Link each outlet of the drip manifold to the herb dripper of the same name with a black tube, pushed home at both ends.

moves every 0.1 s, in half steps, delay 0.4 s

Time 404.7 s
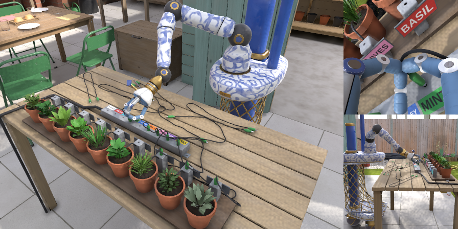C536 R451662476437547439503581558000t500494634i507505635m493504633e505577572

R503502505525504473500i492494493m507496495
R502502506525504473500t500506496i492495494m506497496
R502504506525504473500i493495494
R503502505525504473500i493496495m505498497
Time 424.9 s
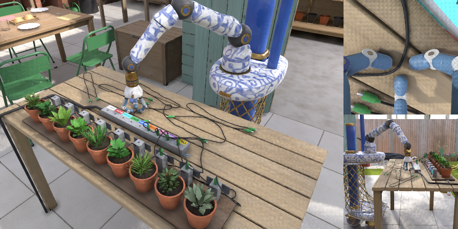C536 R455682515501600500412501547026t500479633i518511632m482510632e513563530

Rt500505500
Rt500504500i496497500m504498500
Rt500504500i496498500m504498500
Rt500504500i496498500m504498500
Rt500504500i496498500m504498500
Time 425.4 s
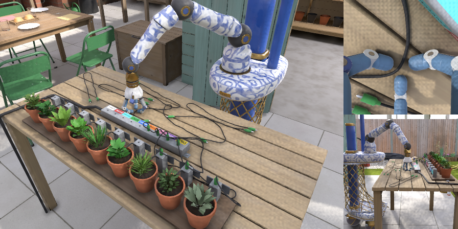C536 R455683516500600500412501547022t500482633i516510632m483509632e512563530

Rt500504500i496498500m504498500
Rt500504500i496498500m504498500
Rt500504500i496498500m504498500
Rt500505500i496498500m504497500
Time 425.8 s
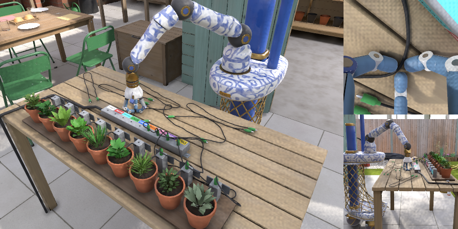C536 R455683516500600500412500547010t500488632i511506632m489507632e512563530

Rt500505500i495497500m504497500
Rt500501499i499499499m505497499
Rt500504498i495497497m504497497
Rt500506495i492495494m507496494
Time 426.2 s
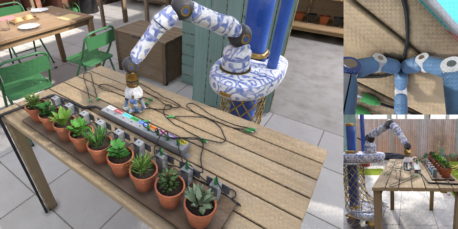C536 R455683516500600500412500547003t500491633i508505633m492505633e512563530

Rt500508494i490494492m510495492
hold
R500496500t500508495i490494493
R500486503
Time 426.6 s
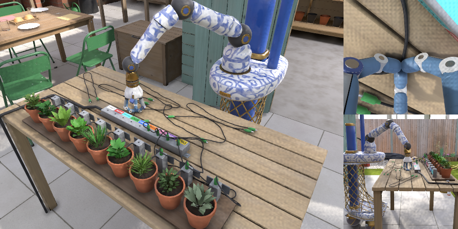C536 R455683516500600500412500547002t500492634i508505634m492504634e513563530

R500476510500506500500
R500472517500514500500
R501476532500528500500
R505482548500540500500
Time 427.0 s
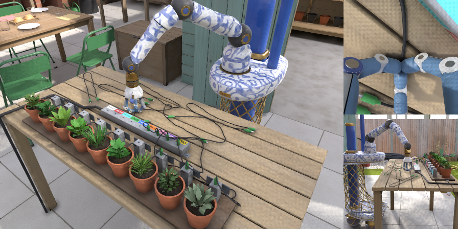C536 R455683516500600500412500547001t500492634i508505634m492504634e513563530

R512486561500550500500
R518492566500556497500
R528498566500558497500
R537500565502560499500
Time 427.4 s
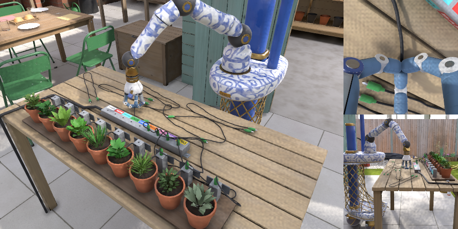C536 R455677520500600500418500557001t500493634i508505634m492505634e514559532

R544502562500558500500
R550504555500554500500
R551506544502550499500
R549506534502544499500
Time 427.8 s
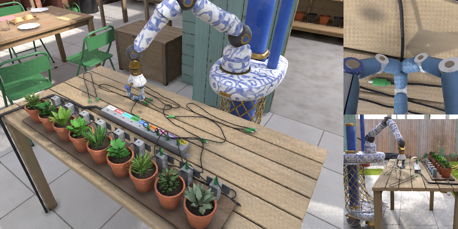C536 R460676533501600500447501585001t500493634i508505634m492505634e517554535

R535506522502532499500e507488510
R518506512499516498500e501496509
R496508498499496498500e494508502
R481508487502480499500
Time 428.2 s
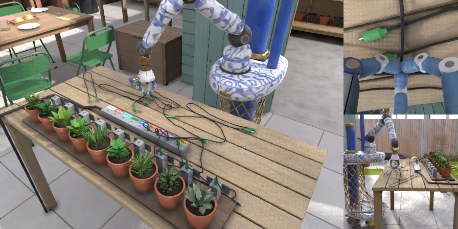C536 R472677546500600500491500600001t500493634i508505634m492505634e521548538

R474508484500474500500
R477506485500474500500
R487504492500484500500
hold
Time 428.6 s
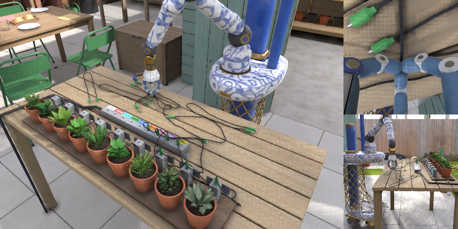C536 R474678548501600499499501600001t500493634i508505634m492505634e520548539

hold
hold
hold
Rt500505496i492495494m507496494
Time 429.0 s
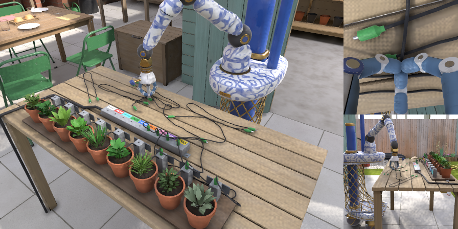C536 R470679545501600500483500599001t500493634i508505634m492505634e518551539

Rt500496498i501500497m499500497
Rt500487499i510506498m490505498
Rt500484500i513508499m487508500
Rt500487500m488507501
Rt500494500
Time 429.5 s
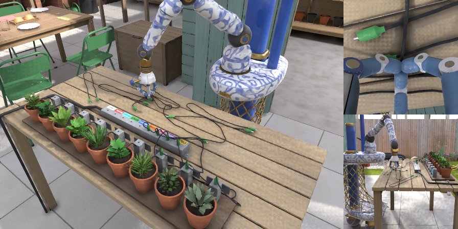C536 R470679545501600500483500598001t500493634i508504634m492505634e518551539

hold
hold
hold
hold
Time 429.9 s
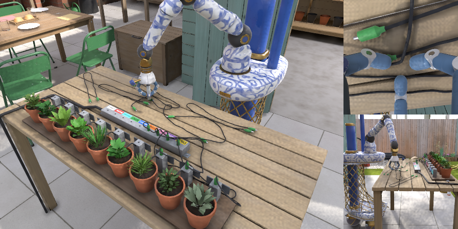C536 R470679545501600500483500599029t500477633i519511632m481511632e518551539

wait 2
R500490500
R500478500
R500468500
R502464499500496500500
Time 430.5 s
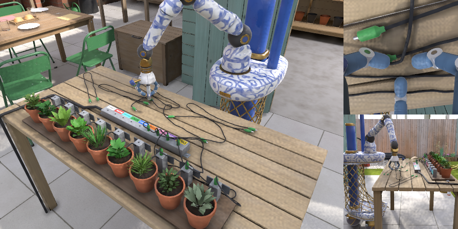C536 R470679545501600500483500599032t500476633i521512633m479512632e518551539

R499470498500486500500
R495482496500472500500
R491488494500450500500
R490492493500428500500
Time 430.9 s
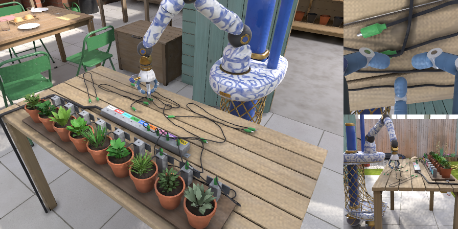C536 R470675545501600500483500599032t500476633i521512633m479512632e520548539

R487494492501418502500
R486494490501416502500
R486494490500416500500
R486496490500418500500
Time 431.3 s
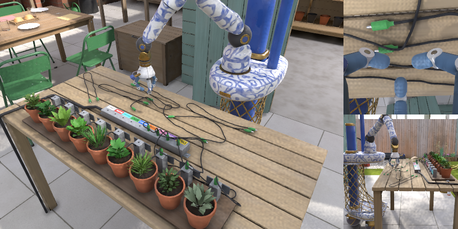C536 R469670544501600500461500592032t500476633i521512633m479512632e522545540

R486498490500418500500
R486498490500418500500
R486498490498418501500
R486500490498416501500e488510531
